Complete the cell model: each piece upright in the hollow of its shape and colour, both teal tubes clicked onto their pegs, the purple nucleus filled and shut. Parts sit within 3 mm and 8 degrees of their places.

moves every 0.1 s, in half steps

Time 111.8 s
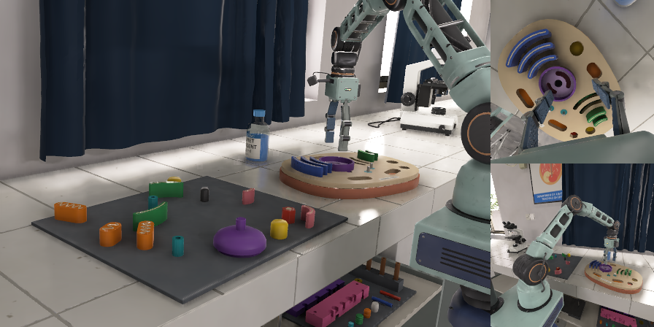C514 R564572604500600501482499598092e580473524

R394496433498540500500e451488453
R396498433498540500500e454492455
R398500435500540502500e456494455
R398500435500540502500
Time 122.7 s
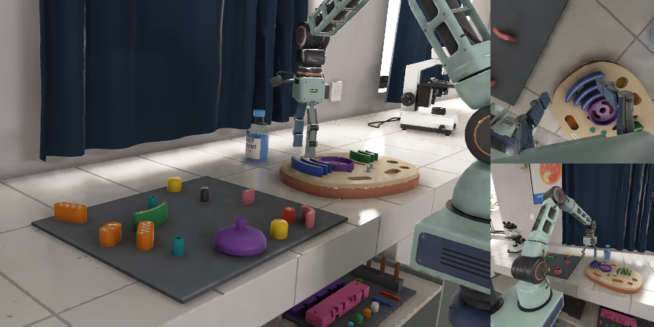C514 R538571572500600500485500599108e573462502

R414500417498520502500e471498455
R414502419498520502500
R412502416500522500500
R412500416500522500500
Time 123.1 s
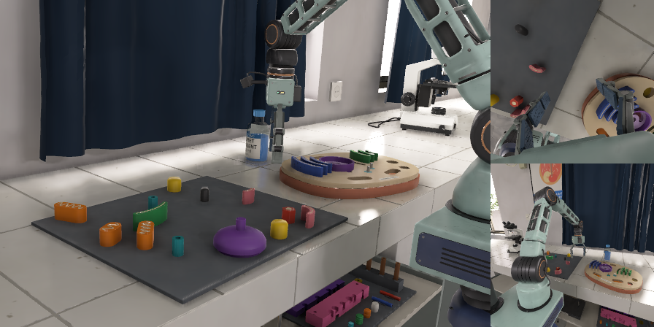C514 R519571554500600500501500600108e567462492

R414500417498522502500
R414500417498522502500
R414500417500520500500
R412500414500520500500
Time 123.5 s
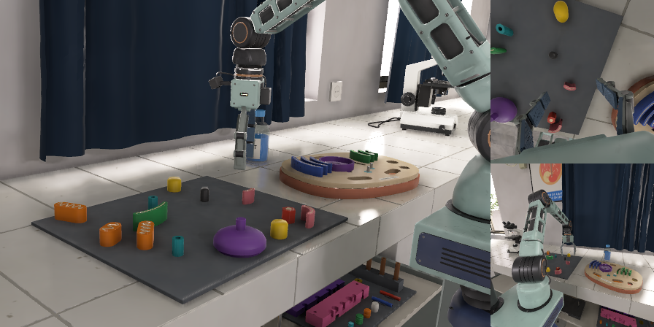C514 R501571535500600500518500598108e560465484

R412500416500522502500
R414502417500522502500e460526462
R416504417500520502500e456532461
R414508415498520502500e456538463
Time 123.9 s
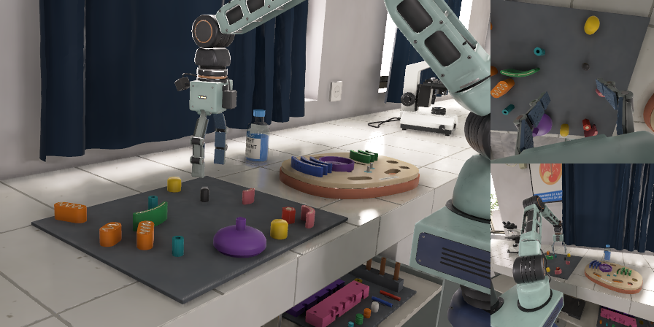C514 R482572517500600500533500594108e552470475

R414510419500522502500e455542469
R416516421500520500500e455548471
R425522426500518502500e457550473
R440530439500516502500
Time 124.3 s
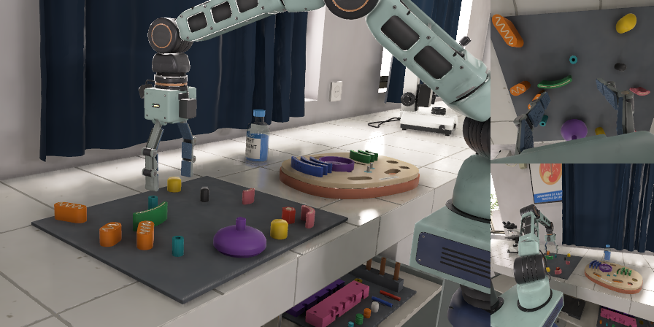C514 R464575500501600500548500588108e542481469

R456532457498512502500
R472534475498506502500
R487530489
R496520496
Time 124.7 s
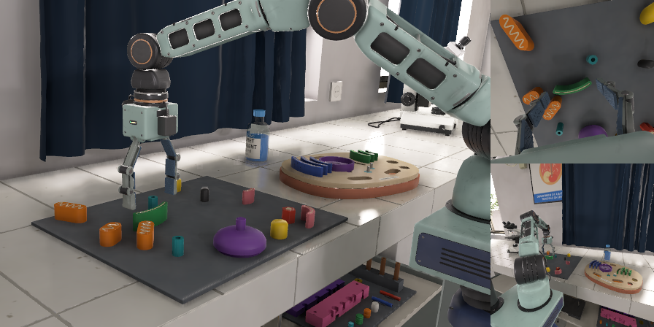C514 R457582493500600500553500585108e537488467

R500510500
R500504502
hold
hold
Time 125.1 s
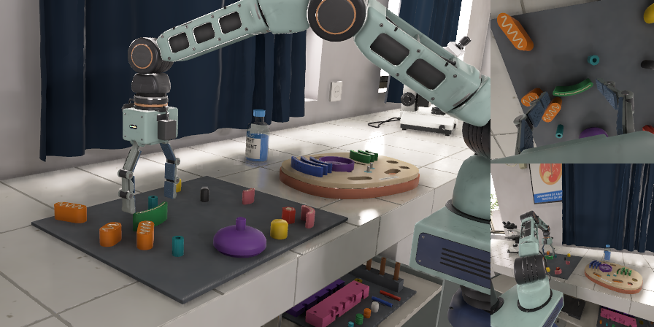C514 R457583493500600499553501585108e536489467

R502508500
R502518500500502500500
R502524500
R500522500
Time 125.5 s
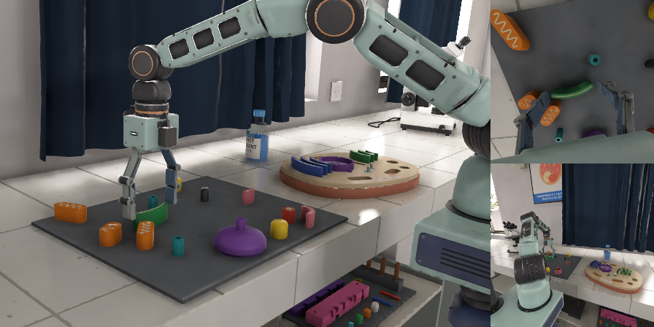C514 R457587493500600499553501585108e536489467

R500514500
R500506500500500500481
hold
hold
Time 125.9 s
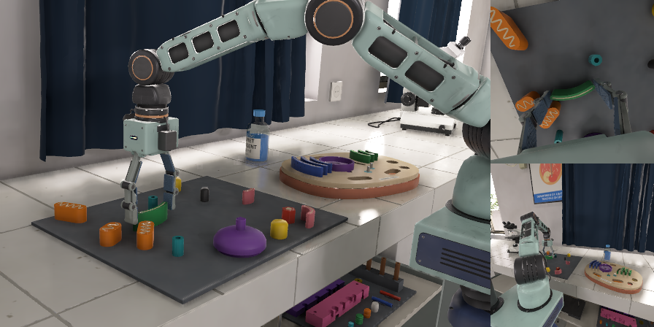C514 R457588493500600499553501585096e536490467

R500500500
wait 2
R500500500
R500488500500500500490
R502474502
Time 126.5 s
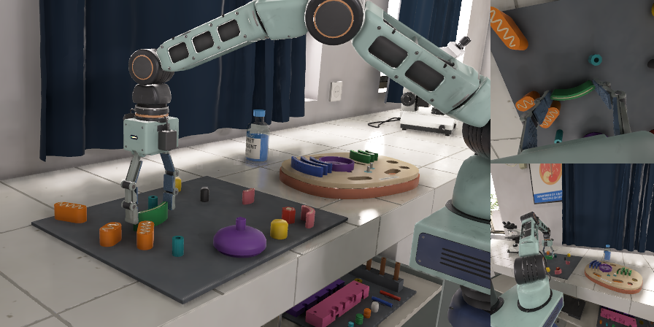C514 R457588493500600499553501585095e536490467

R511454509500504500500
R522442520500510500500
R542438543500520500500
R564444563500528498500
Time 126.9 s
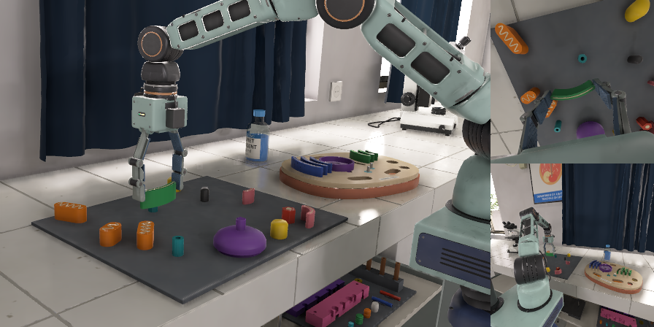C514 R462576498499600500560501580095e541482468

R578456579500536498500e541448510
R586470585500538498500e539456512
R588482586500540498500
R587488588500540498500
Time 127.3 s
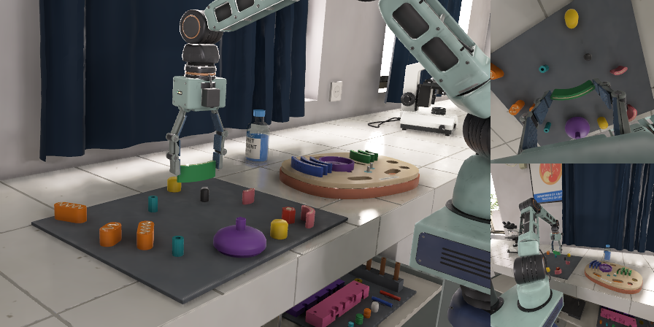C514 R480569516499600499580501560095e550471471

R589494590500542498500
R589498590502542498500
R591500590502540498500
R589498588500540498500e518488524
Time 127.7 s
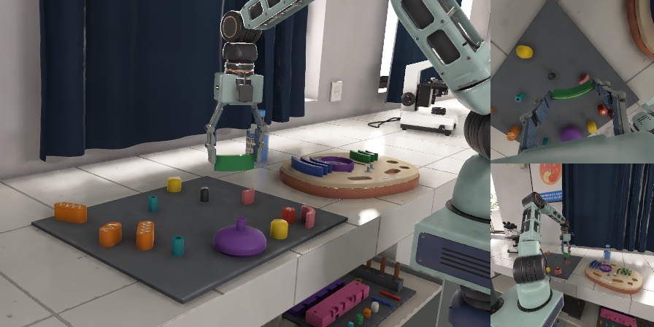C514 R500569535500600500595500532095e557466477

R589500588500540500500e513494528
R587500588500540500500
R589500588500542498500
R591498588500542498500
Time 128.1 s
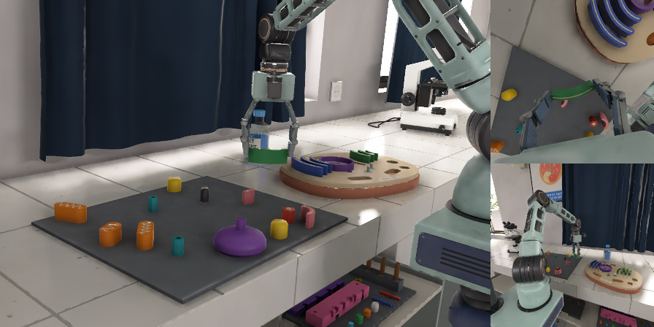C514 R520569555500600499600500501095e560465485

R589500588502540498500
R591500588502540500500
R591500588502540500500e501516548
R589500588500540498500
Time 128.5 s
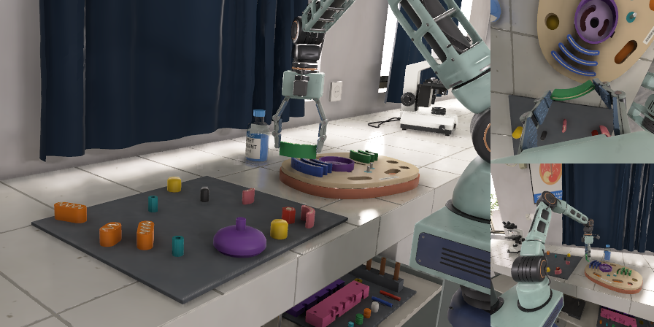C514 R540569574499600499596500471095e561467495

R587500588500540498500
R587502588502540500500
R589504588502542500500
R590506586502542500500
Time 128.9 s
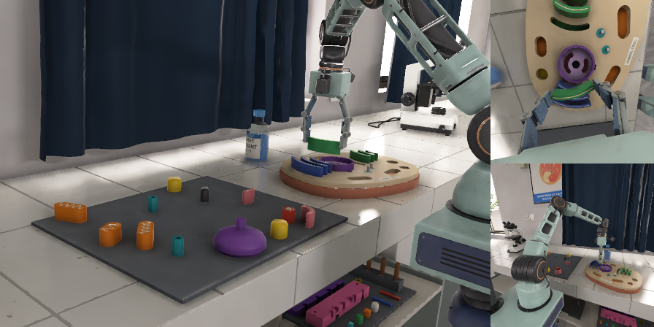C514 R559569593500600499582500442095e563473510

R588510586502540500500
R584514583502538500500e521546573
R575520572500532498500e519548566
R556526556500526498500e521540552
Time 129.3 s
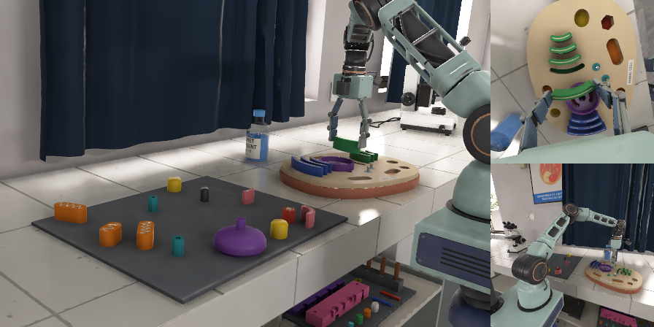C514 R579573612500600499560499420095e569486529

R538528536502518500500e514530536
R522528522502510500500
R509522509502504500500
R502516502
